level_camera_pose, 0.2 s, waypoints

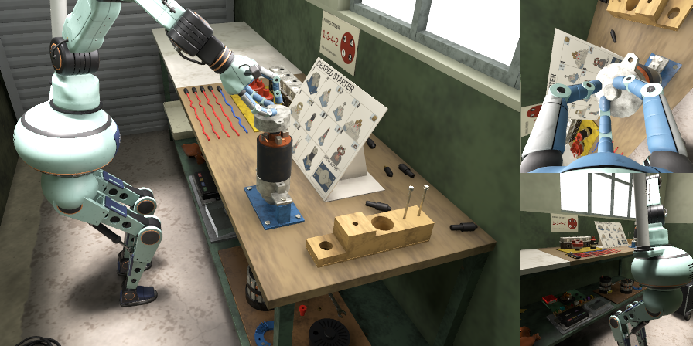R 33 432 956, 71 70 9, -69 72 -10, 22, tips 0 -16 144, 19 8 146, -18 8 145. Base. Camera 1509, 0 55 84, 100 0 0
R508608489571570509431572490022t500500500i500500500m500500500 B500500500

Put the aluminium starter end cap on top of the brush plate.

R510608488570571508430571490007t500499500i492498497m507498498
